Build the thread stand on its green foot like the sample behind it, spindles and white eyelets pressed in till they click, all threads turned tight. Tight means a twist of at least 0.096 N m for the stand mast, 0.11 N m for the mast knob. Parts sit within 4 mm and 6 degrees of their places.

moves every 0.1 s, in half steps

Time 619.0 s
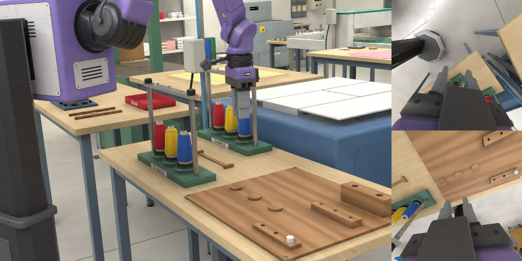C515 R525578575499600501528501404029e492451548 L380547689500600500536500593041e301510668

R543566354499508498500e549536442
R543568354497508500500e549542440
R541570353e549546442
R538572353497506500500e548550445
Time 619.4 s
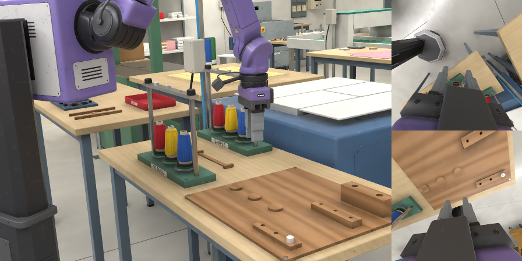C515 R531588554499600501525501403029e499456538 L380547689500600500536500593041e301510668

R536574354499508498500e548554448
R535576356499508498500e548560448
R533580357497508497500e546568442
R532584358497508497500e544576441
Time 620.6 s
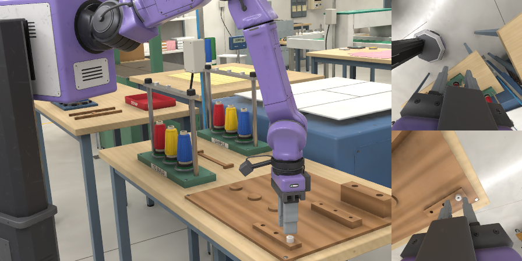C515 R542625506499600501511501401029e516490516 L380547689500600500536500593041e301510668

hold
hold
hold
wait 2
R504512499
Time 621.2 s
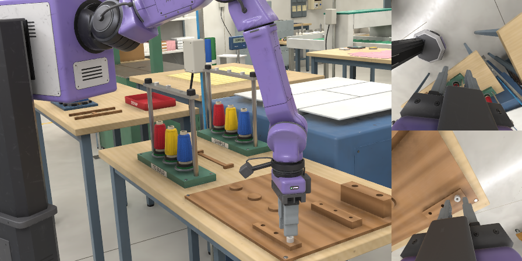C515 R542626506500600500511500401029e517491516 L380547689500600500536500593041e301510668

R507522497
R507530497
R506530495
R503522497
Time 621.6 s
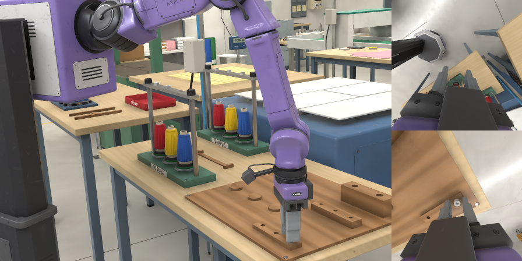C515 R543630505500600500511500401029e517495515 L380547689500600500536500593041e301510668

hold
hold
hold
hold
R500500500500500500471
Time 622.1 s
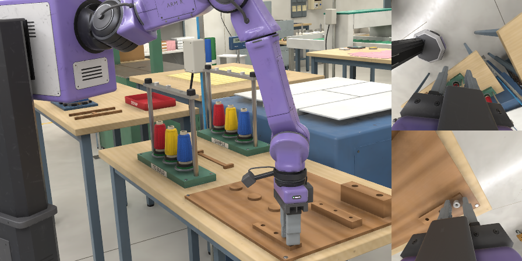C515 R543631505500600500511500401029e518496515 L380547689500600500536500593041e301510668

hold
hold
hold
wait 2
R501470504499498498500
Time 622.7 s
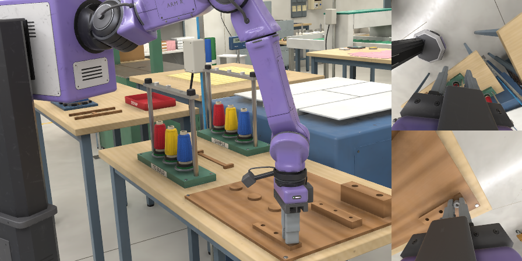C515 R543631505500600500511500401014e518497515 L380547689500600500536500593041e301510668

R497438513500496500500
R493404536500492500500
R486384563500488500500 L498500501
R480380589500488500500
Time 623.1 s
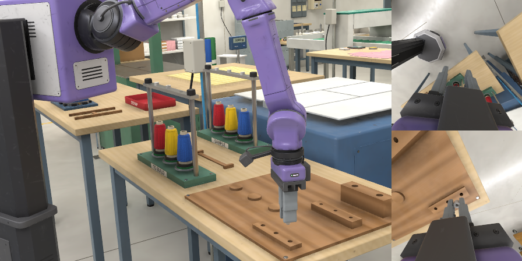C515 R542618511501600500515500401014e516486519 L380547689500600500536500593041e301510668

R476384607500488500500
R471392619500488503500
R469400626500490503500
R464406630500490503500
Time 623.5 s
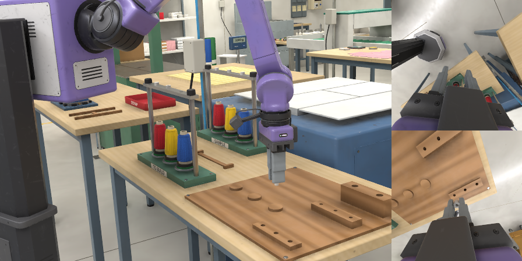C515 R539602528501600500520499402014e511470531 L380547689500600500536500593041e301510668

R459410634501490502500
R456414636501490502500
R453416639501490502500
R450420638500492500500
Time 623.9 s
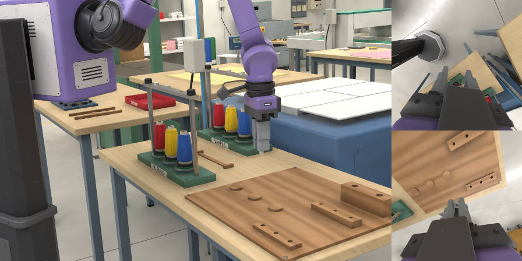C515 R533589548501600500525500403014e501458546 L380547689500600500536500593041e301510668

R447422638500492500500
R445424638501492502500
R442426638501492502500
R439430637501490502500
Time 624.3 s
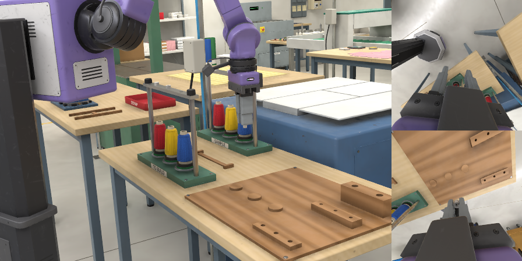C515 R525577568501600500528499404014e487449558 L380547689500600500536500593041e301510668

R436432637501490502500
R432436638501490502500
R429436638501492502500
R426438637501492502500
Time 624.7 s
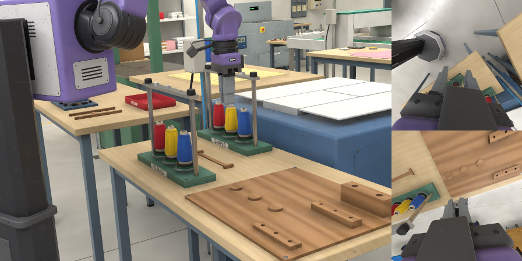C515 R515568588501600500533499406014e472445565 L380547689500600500536500593041e301510668

R423442637501492502500
R419444638501490502500
R415448636501490502500
R411454637500488503500e447504520
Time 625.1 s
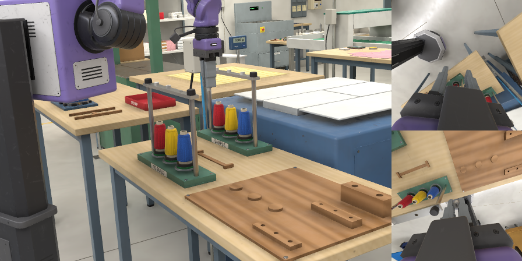C515 R503559607501600500537499407014e459444570 L380547689500600500536500593041e301510668

R406460635500488503500e474504513
R404472635501486502500e504506512
R406486628501486502500e519508520
R422506604501484502500e530512527
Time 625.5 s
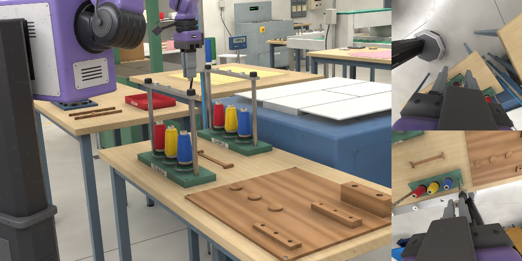C515 R490556626501600499543498410014e456445572 L380547689500600500536500593041e301510668

R441522576503486503500e535514531
R464524547e532512523
R482518525504494502500
hold
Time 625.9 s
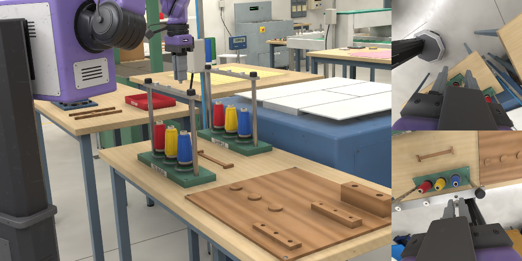C515 R484559634500600500548500412014e460447577 L380547690500600500536500593041e301510668

hold
hold
hold
hold
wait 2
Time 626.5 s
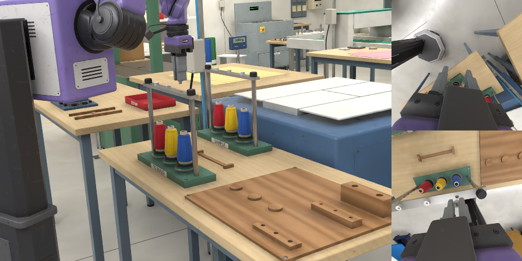C515 R484559634500600500548500412014e461447577 L380547689500600500536500593041e301510668

hold
hold
R500520500
R503538500
R503542500
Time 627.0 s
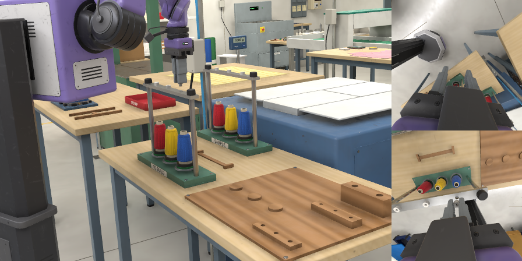C515 R484562634500600500548500412014e461448578 L380547689500600500536500593041e301510668

R503532500
R500520500
R500512500
R499510498
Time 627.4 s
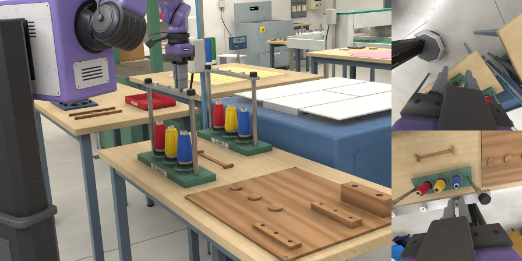C515 R484565634500600500548500412014e462449580 L380547689500600500536500593041e301510668

R499510498
R500508500
hold
hold
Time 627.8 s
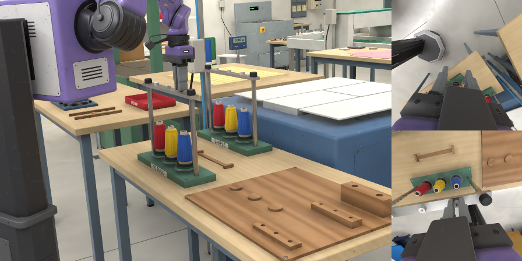C515 R484567634500600500548500412014e463450581 L380547689500600500536500593041e301510668

hold
R500504500
R500508500
R502514499
R502516499
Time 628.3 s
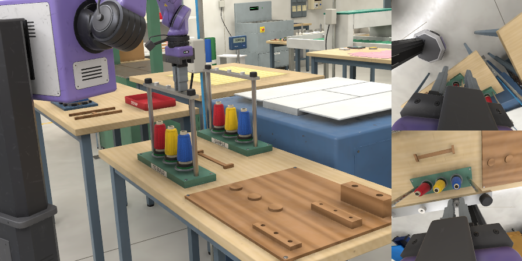C515 R484567634500600500548500412014e463450582 L380547689500600500536500593041e301510668

R502520499
R502522499
hold
hold
R501514502
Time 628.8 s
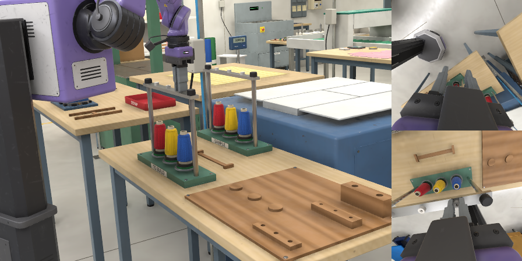C515 R484567634500600501548501412014e463450582 L379547689501600500536500593041e301510668

R500508500
R500502500
R500498500
R500496500
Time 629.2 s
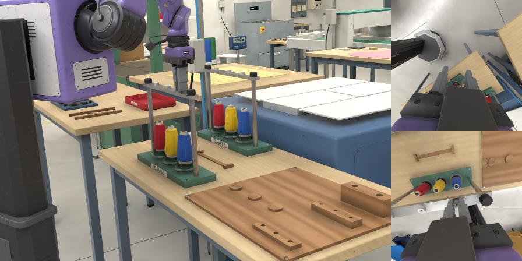C515 R484567634500600500548500412014e463450582 L380547689500600500536500593041e301510668

hold
hold
hold
R501496502499500498515
hold
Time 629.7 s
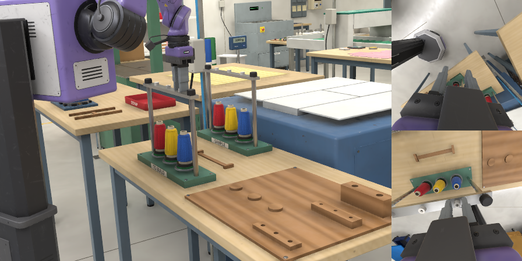C515 R484567634500600500548500412029e463450582 L380547689500600500536500593041e301510668

hold
hold
R502498499
R499478498
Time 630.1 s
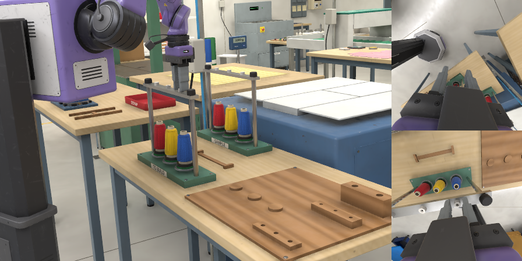C515 R484567634501600500548499412029e462450582 L380547689500600500536500593041e301510668

R493454501
R470428504
R444412507500500500540e475470441
R416406511500500500540e479470437
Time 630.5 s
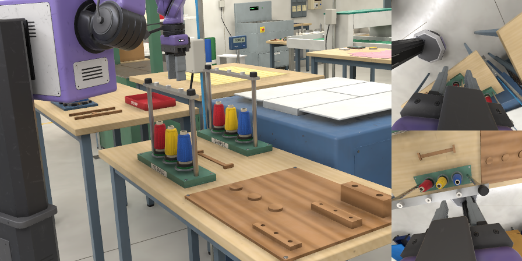C515 R480557635500600500548500412062e459447577 L380547689500600500536500593041e301510668

R400410514500500500540e495476437
R406430515500500500525e506484454
R424454511e514492470
R449476508
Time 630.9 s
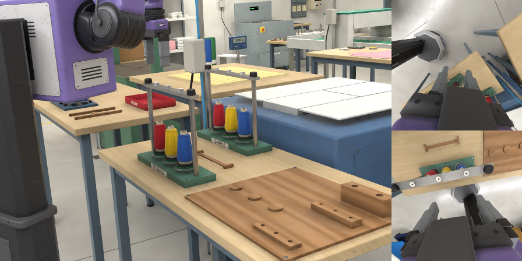C515 R466546637501600500548500412094e458444568 L380547689500600500536500593041e301510668

hold
hold
hold
hold
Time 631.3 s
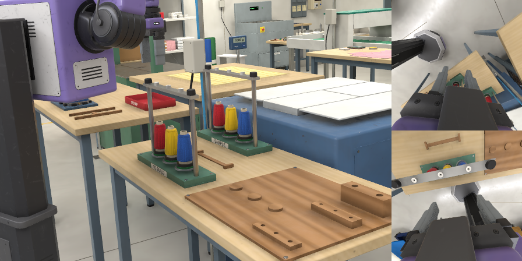C515 R464546637501600500548500412094e459444568 L380547689500600500536500593041e301510668

hold
hold
hold
hold
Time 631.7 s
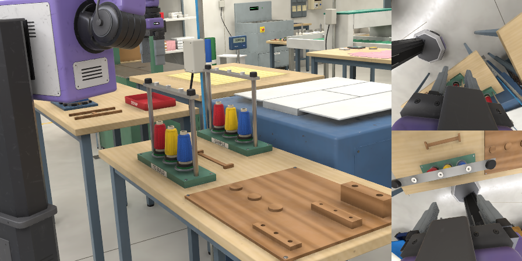C515 R464546637500600500548500412094e459444568 L380547689500600500536500593041e301510668

hold
hold
hold
hold
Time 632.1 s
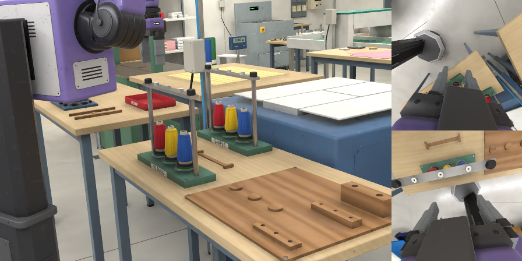C515 R464546637500600500548500412094e459444568 L380547689500600500536500593041e301510668

done
